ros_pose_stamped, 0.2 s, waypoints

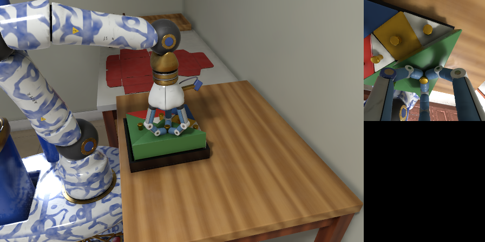R 300 -58 943, -1 -1 -100, -23 -97 2, 7, tips 0 -12 132, 9 5 132, -11 7 132. Base. Camera 208 -649 1384, 18 81 -56, 97 -23 -2
pose: {position: {x: 0.3002, y: -0.0581, z: 0.9435}, orientation: {x: 0.993, y: -0.115, z: -0.006, w: 0.007}}
gripper: {position: 0.0075}
thumb: {thumb_x: 0.0000, thumb_y: -0.0121, thumb_z: 0.1318}
index: {index_x: 0.0088, index_y: 0.0055, index_z: 0.1320}
middle: {middle_x: -0.0108, middle_y: 0.0068, middle_z: 0.1321}
base: {forward: 0.0000, left: 0.0000, turn_left: 0.000}

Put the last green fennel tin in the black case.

pose: {position: {x: 0.3002, y: -0.0580, z: 0.9383}, orientation: {x: 0.993, y: -0.115, z: -0.005, w: 0.007}}
gripper: {position: 0.0000}
thumb: {thumb_x: 0.0000, thumb_y: 0.0006, thumb_z: 0.1223}
index: {index_x: -0.0082, index_y: -0.0015, index_z: 0.1190}
middle: {middle_x: 0.0082, middle_y: -0.0032, middle_z: 0.1151}
base: {forward: -0.0001, left: 0.0000, turn_left: 0.000}
